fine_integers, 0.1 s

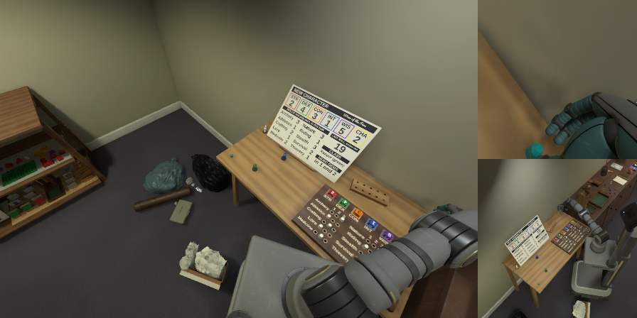R 474 -474 789, 0 0 -100, 94 -34 0, 23, tips 13 22 105, 20 57 105, 5 57 105. Base. Camera 11 180 1483, 58 19 -80, 31 -95 0
47421,-47385,78947,-25700,-17983,18,2253,1305,2156,10457,2029,5657,10482,495,5680,10548,0,0,0

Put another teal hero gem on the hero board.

47370,-47360,78716,-25711,-18011,34,2262,1314,2131,10459,2026,5579,10486,492,5686,10544,0,0,2
